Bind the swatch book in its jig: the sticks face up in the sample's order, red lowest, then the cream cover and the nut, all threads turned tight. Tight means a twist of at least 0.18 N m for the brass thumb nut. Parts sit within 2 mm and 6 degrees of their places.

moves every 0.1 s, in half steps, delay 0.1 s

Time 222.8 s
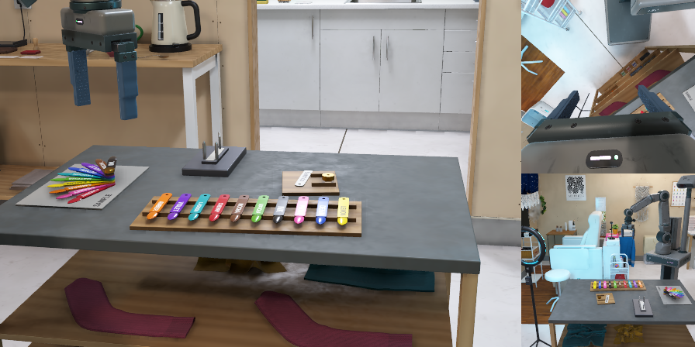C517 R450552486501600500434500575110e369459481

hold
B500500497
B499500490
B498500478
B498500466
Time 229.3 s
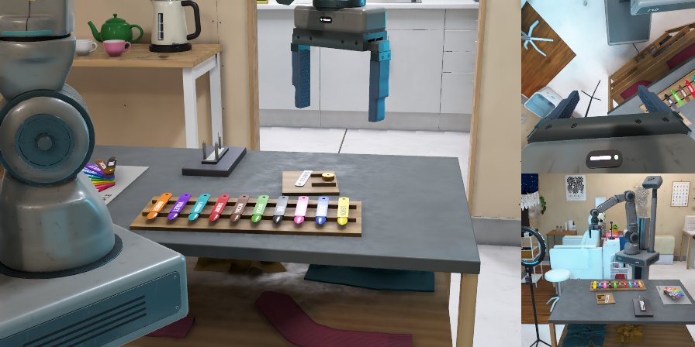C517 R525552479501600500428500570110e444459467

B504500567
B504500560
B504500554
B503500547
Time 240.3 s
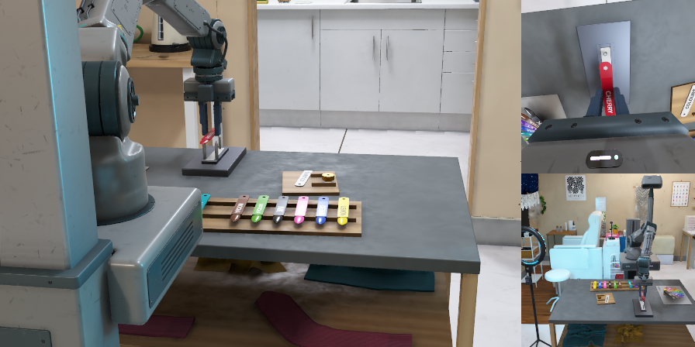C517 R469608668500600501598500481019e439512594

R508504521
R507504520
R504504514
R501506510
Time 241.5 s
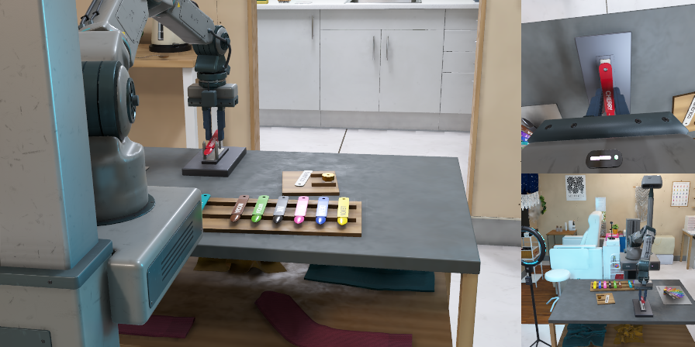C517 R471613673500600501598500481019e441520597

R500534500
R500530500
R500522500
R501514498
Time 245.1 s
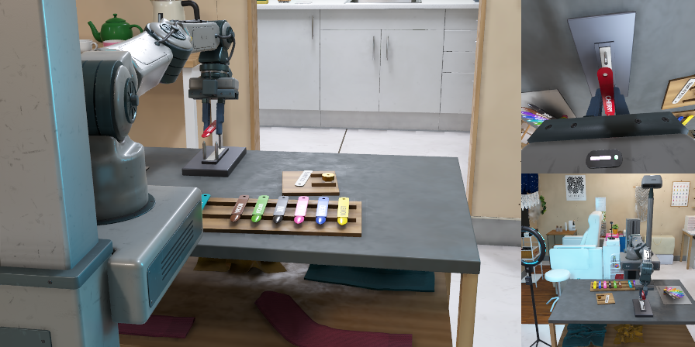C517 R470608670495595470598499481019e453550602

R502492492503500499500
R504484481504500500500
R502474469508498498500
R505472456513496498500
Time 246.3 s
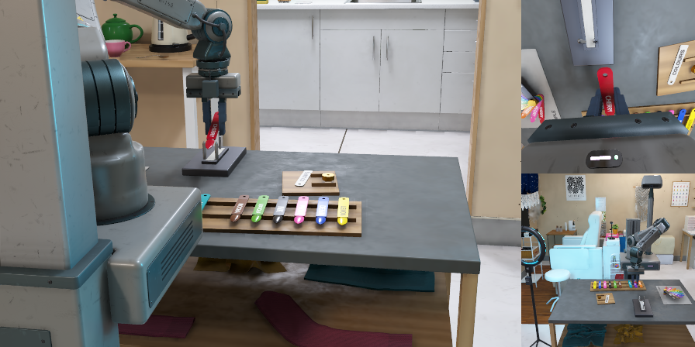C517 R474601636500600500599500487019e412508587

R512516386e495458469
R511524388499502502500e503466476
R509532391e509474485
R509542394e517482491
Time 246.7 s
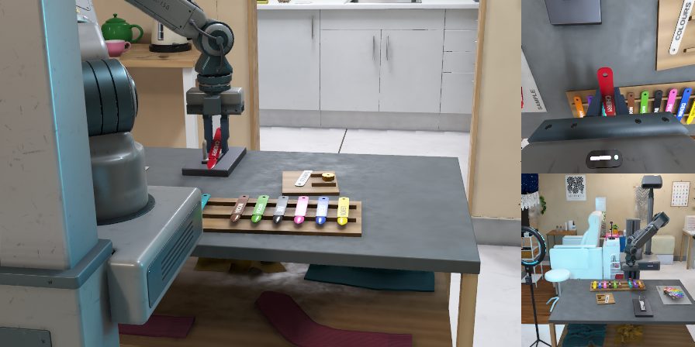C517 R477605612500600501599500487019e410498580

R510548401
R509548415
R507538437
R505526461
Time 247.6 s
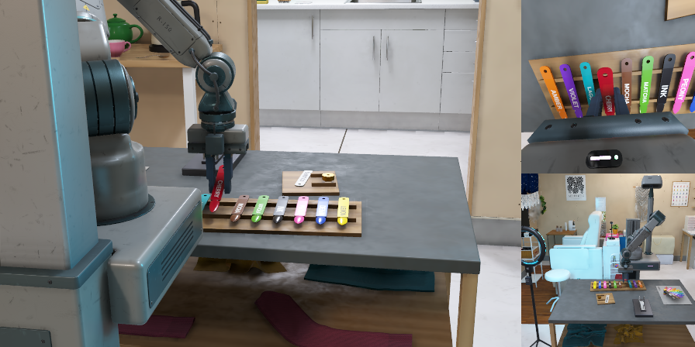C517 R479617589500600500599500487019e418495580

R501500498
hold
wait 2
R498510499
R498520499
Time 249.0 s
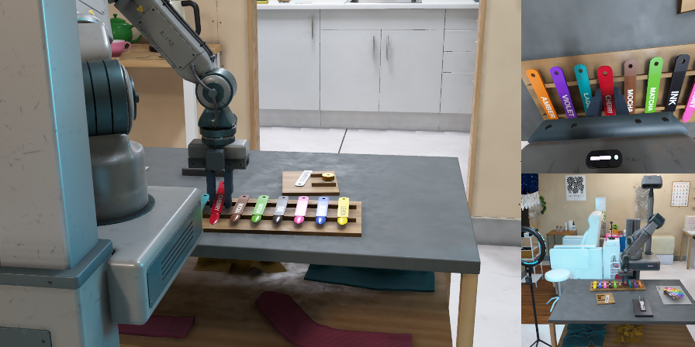C517 R479625589500600500599500487020e421500585

R500506500e495508504
hold
hold
hold
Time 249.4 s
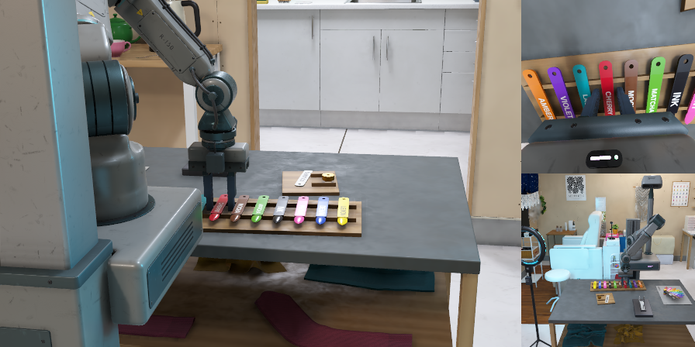C517 R479626588500600500599500487032e421502586

hold
R500494500
R500490500
R500492500
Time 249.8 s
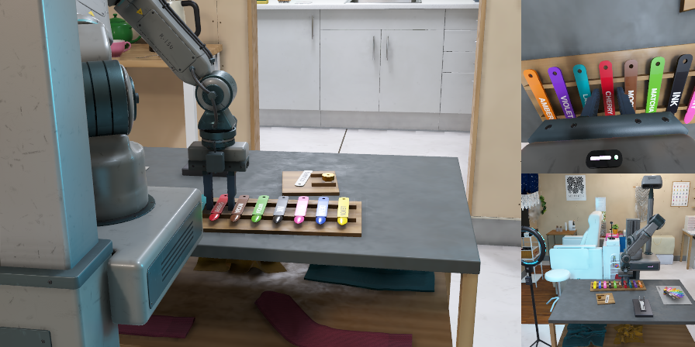C517 R479625588500600500599500487032e421501585

hold
R500498500
hold
hold
hold
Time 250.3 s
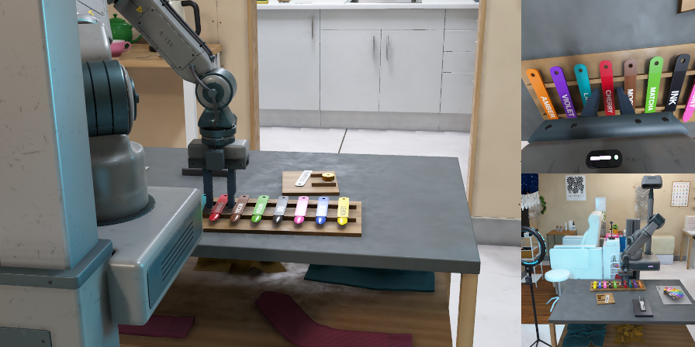C517 R479624588500600500599500487032e420500585

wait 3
R501500503
R501498505501502498480
hold
R502498501500500500500
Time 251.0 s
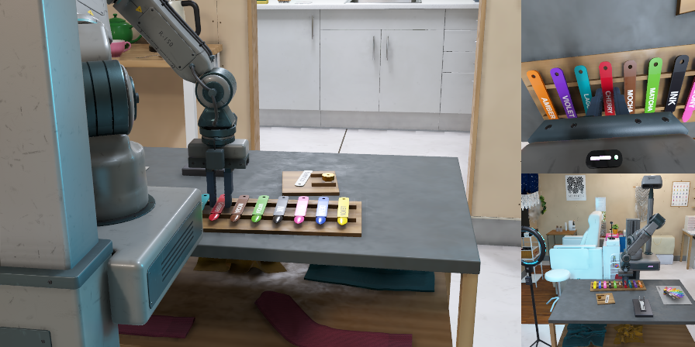C517 R479624589500600500599500486019e420500585

hold
R500500500500500500491
hold
hold
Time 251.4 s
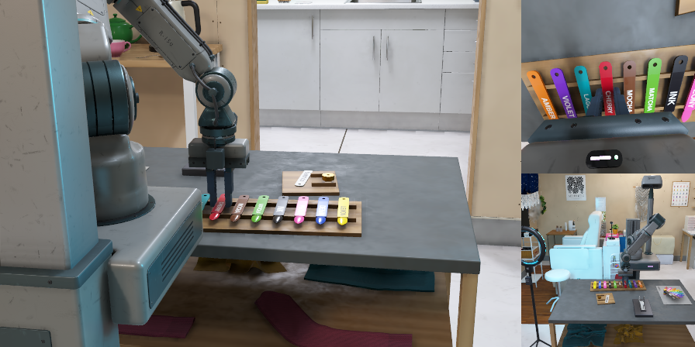C517 R479624589500600500599500486019e420500585

hold
R500482500
R500464504
R495446532
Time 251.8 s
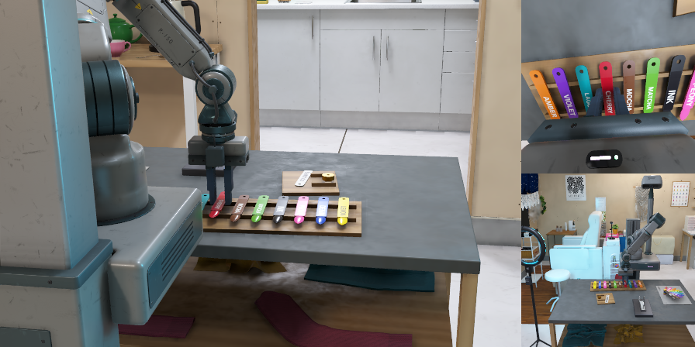C517 R479622589500600500599500486019e420499584

R492440565
R489452598500502500500e461510495
R487470616e468532516
R486480626500502500500e479542524
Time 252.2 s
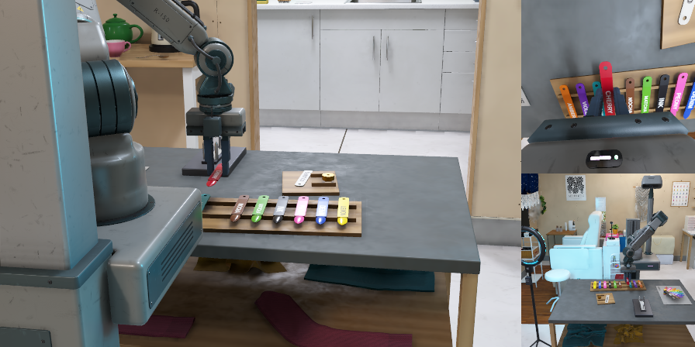C517 R477611604500600500599500485019e413497580

R485482628500504500500
R483484627
R483488627502502501500
R485496628502502501500
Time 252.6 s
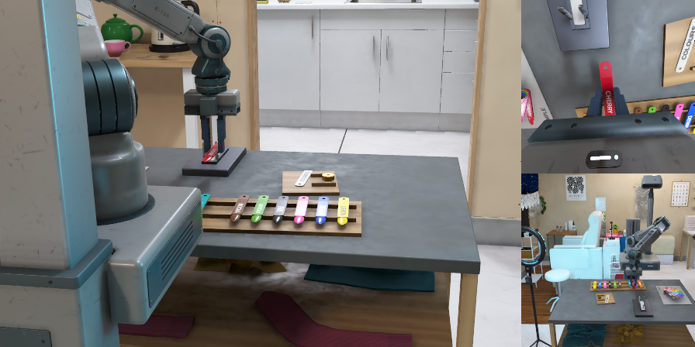C517 R473607632500600499599500483019e410506585

R485500628503504499500e522562538
R486506622e528568540
R486508610e536566537
R490506584
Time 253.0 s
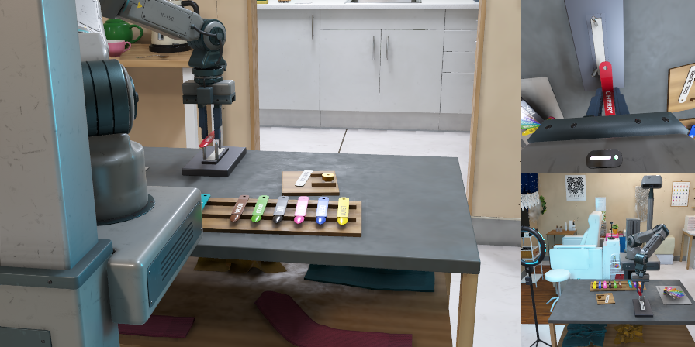C517 R470607658501600499598499481019e415519593

R494504554502502501500
R498500527
hold
hold
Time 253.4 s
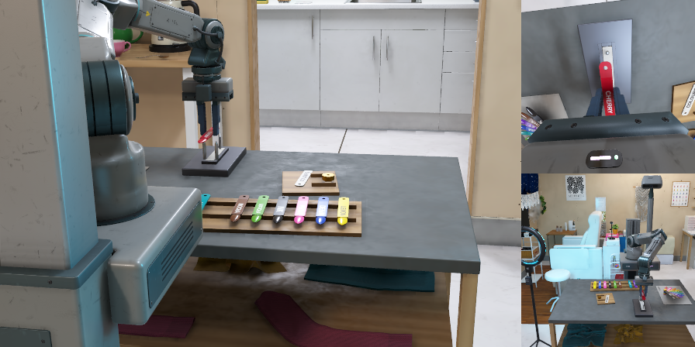C517 R468608668500600500598500480019e420526597

R501500498
hold
hold
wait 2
R504500509
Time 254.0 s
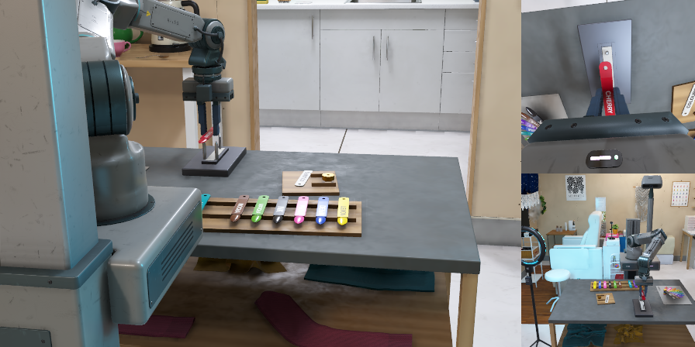C517 R468608668500600500598500481019e421526597

R509502517
R511504521
R509506519
R505506515
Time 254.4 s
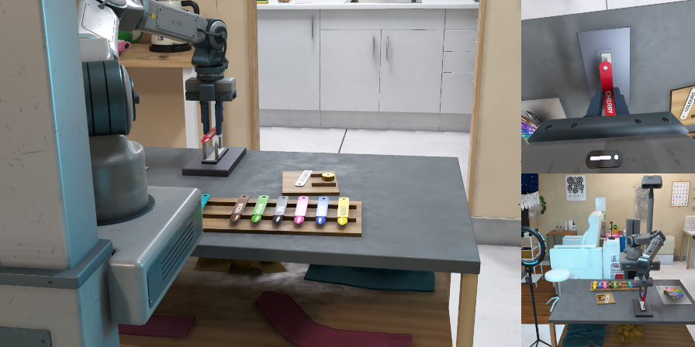C517 R470609671500600500598500481019e424529599

R504508509
R502508504
hold
R498502499
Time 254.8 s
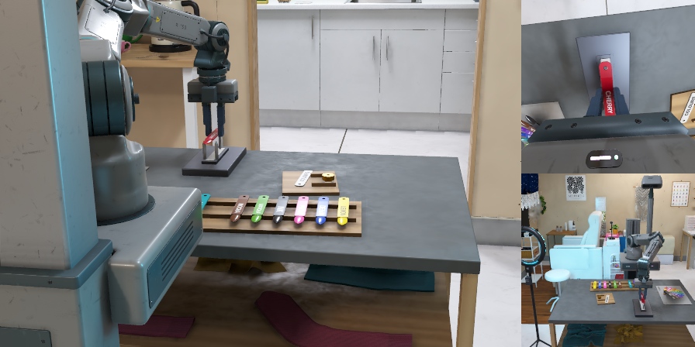C517 R471610673500600500598500480019e426531600

hold
R500500500
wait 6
R499502497
R499504497
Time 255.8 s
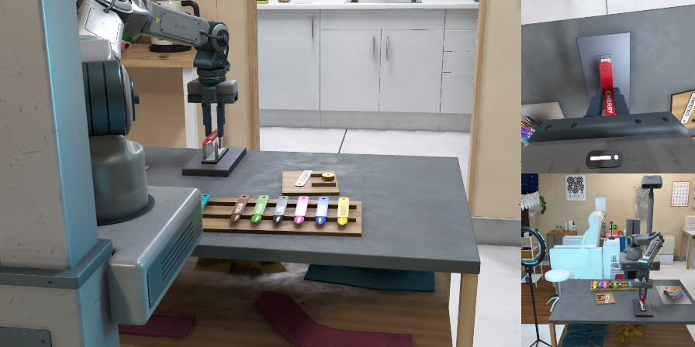C517 R471610673500600500598500481019e426531600

R498504499
R500504500
hold
hold
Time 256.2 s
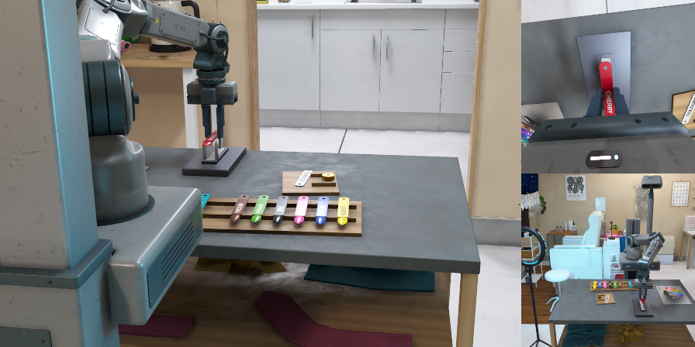C517 R470611672500600500598500481019e426531600

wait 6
R500504500
R500506500
R500512500
R502518501
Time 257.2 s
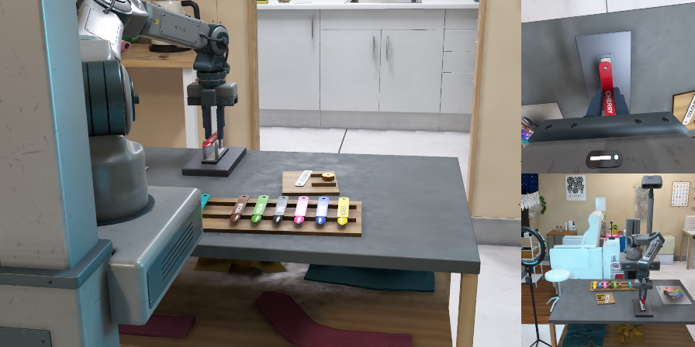C517 R470612672500600500598500480019e426532600

R502526501
R500530500
R498534499
R498536499
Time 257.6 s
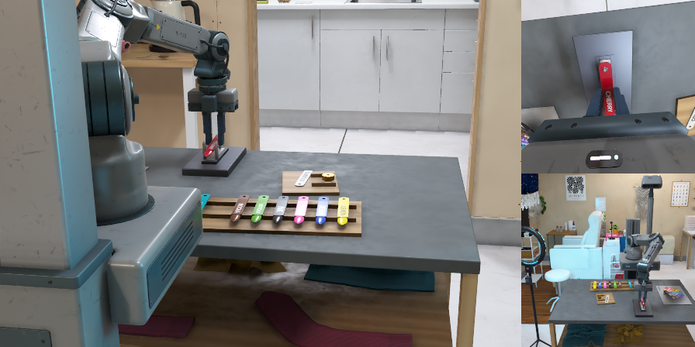C517 R471616673500600501598500481020e426534600

R501524498
R501512498
hold
hold
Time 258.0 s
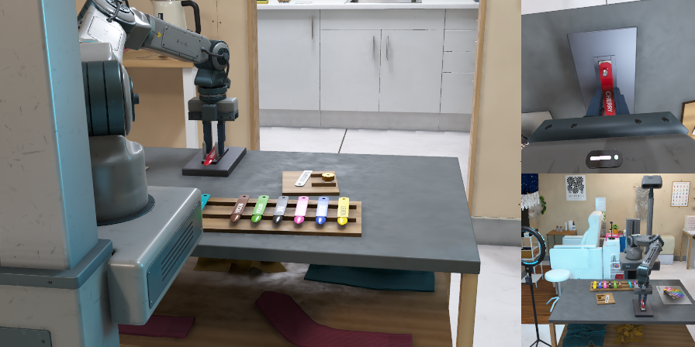C517 R471621672500600500598500480019e427536601

R500504500
hold
R500504500500500500512
hold
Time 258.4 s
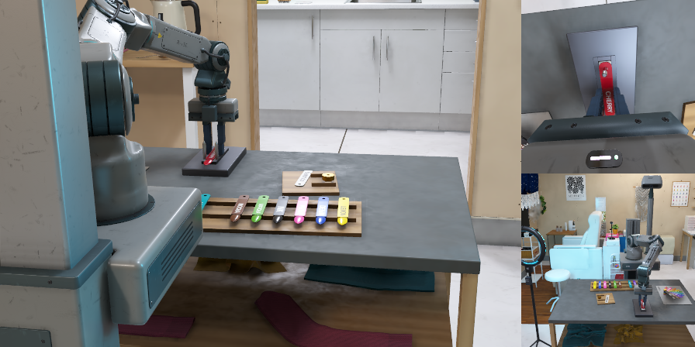C517 R471621672500600500598500481019e427537601

hold
hold
hold
hold
R500486500
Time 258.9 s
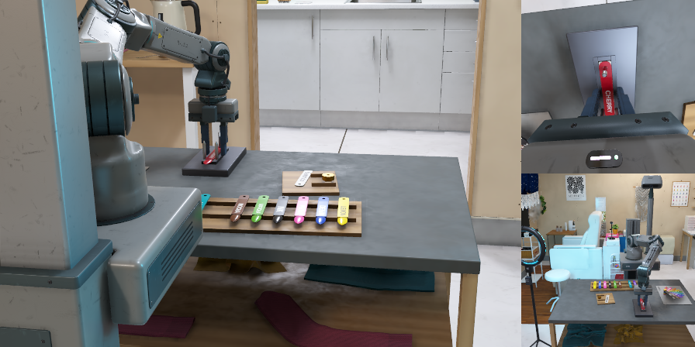C517 R471621672500600500598500481031e427537601

R501464498
R508434486e487462490
R518420466
R535440433500498500500
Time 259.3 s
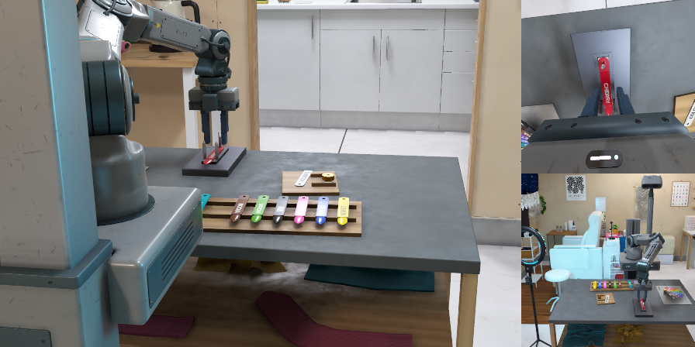C517 R472612671500600500598500481031e426532600

R553472403
R560492387500498500500
R559498384500498500500e494448478
R559500384500496500500
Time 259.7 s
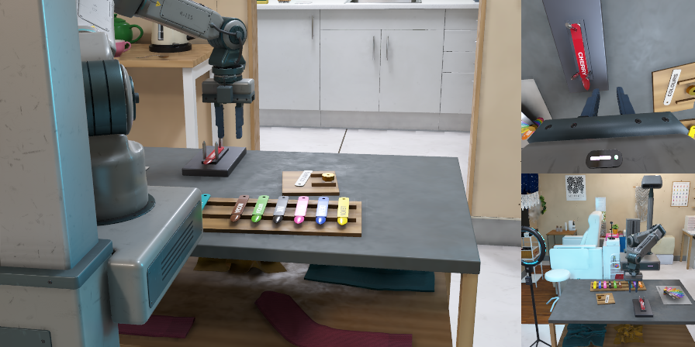C517 R482606651500600501598500482031e422518595

R561500385
R561500385498498499500
R561502385498498499500
R560508387e537474489
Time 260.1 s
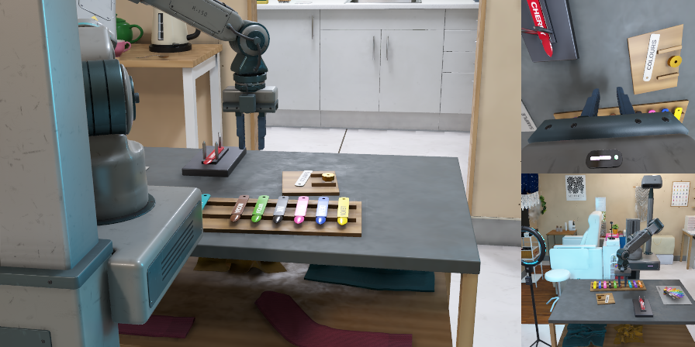C517 R495606626500600501599500484031e425508591

R560514387499498502500e544480493
R559524388497496501500
R558530390
R555534395
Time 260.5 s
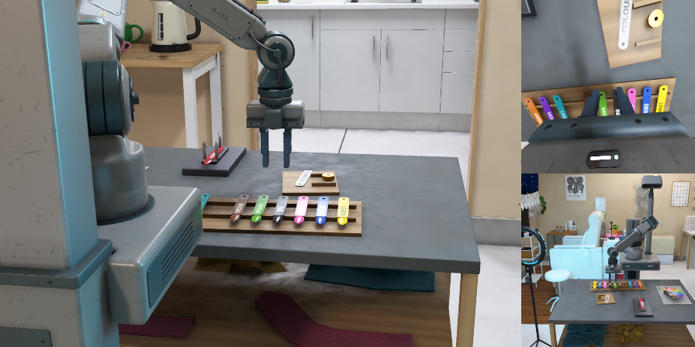C517 R508610603500600500599500486031e435503589

R549532406500498500500
R537526429
R522516455
R510508478e512508503
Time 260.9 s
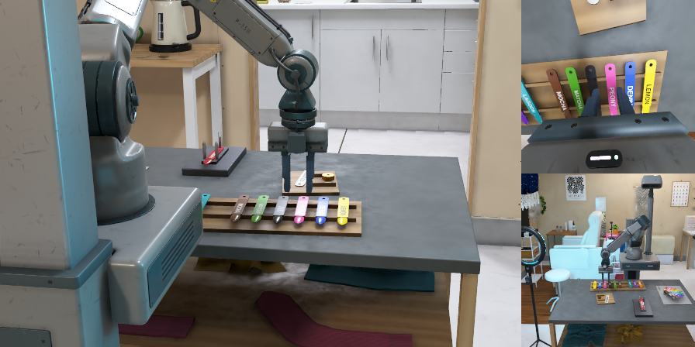C517 R518616585500600500599500487031e449502588

hold
R500500500
hold
hold
hold
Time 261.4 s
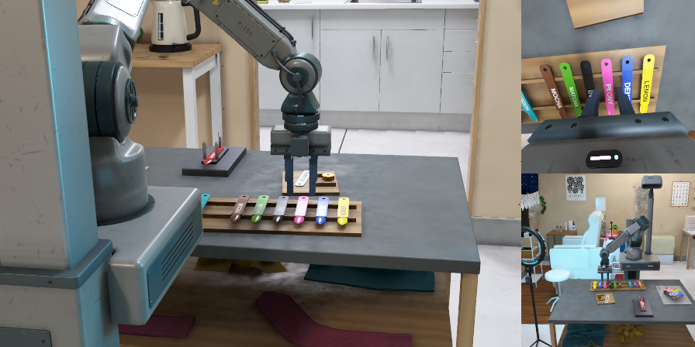C517 R518617583500600500599500487031e450503588

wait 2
R502510501
R501522503
R501528503
R501528503
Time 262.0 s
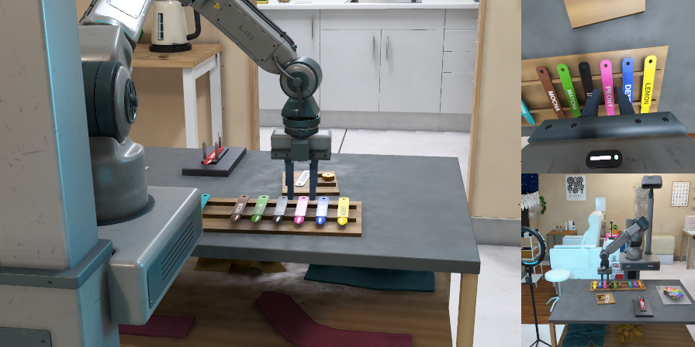C517 R519620584500600500599500487031e451504589

R502522501
R500514500
R500506500
hold
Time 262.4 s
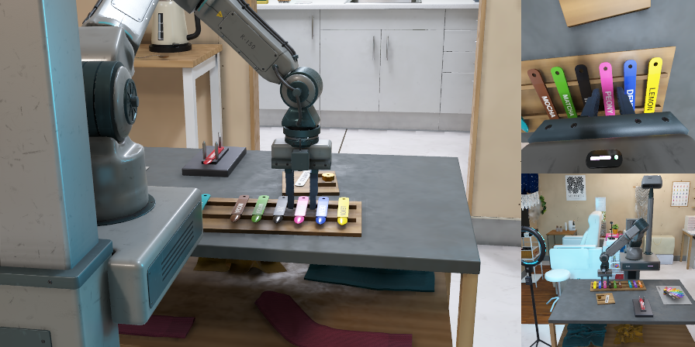C517 R519624584500600500599500487031e453507590

hold
R500500500500500500481
hold
hold
hold
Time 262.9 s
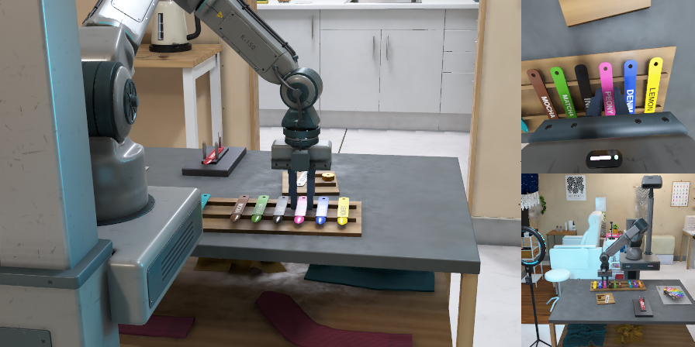C517 R519624584500600500599500487019e453507590

hold
R500500500500500500491
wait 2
R500480500
R497462505
R481446533
R462444564
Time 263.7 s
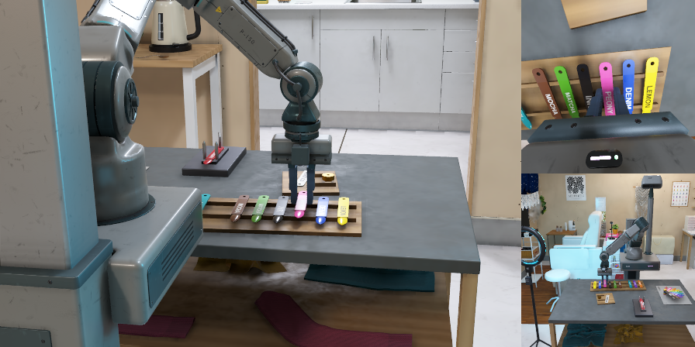C517 R519620584500600500599500487019e452505589

R446458591500502500500e422494503
R437476607e423512508
R435486615500502500500
R433486614500502500500
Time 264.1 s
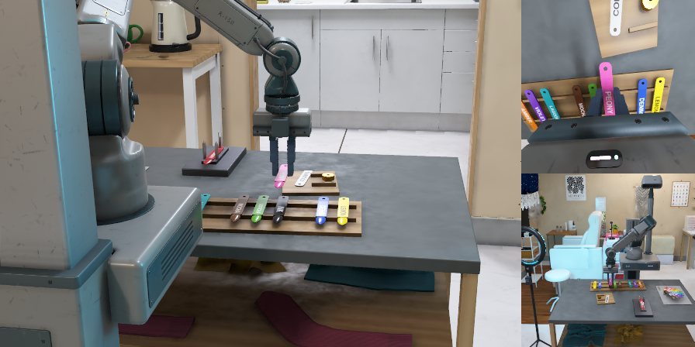C517 R508611601500600500599500486019e437503589

R433486614500504500500
R432486615
R432490615
R433492614502502501500e466538515
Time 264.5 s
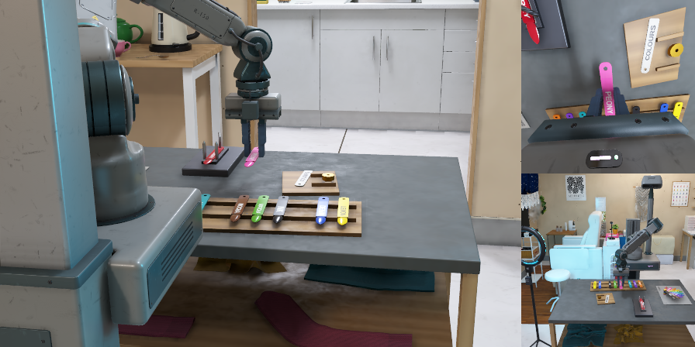C517 R494608626500600499599500484019e425508590

R433496614503504499500
R435502615
R437506611500502500500
R442508603
